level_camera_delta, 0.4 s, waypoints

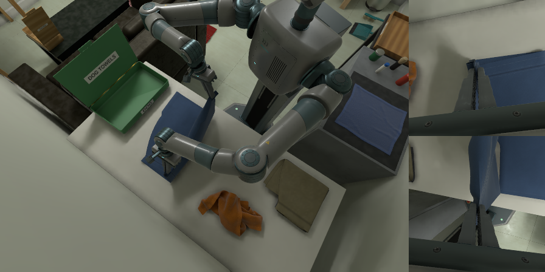R 60 848 522, 35 92 -17, -70 38 61, 5. L -155 978 171, -9 95 -31, -82 10 56, 6. Base. Camera 1112, 3 94 34, 100 -3 0

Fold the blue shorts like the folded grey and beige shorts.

R500500500500500500495 L500500500500500500499 B500500500
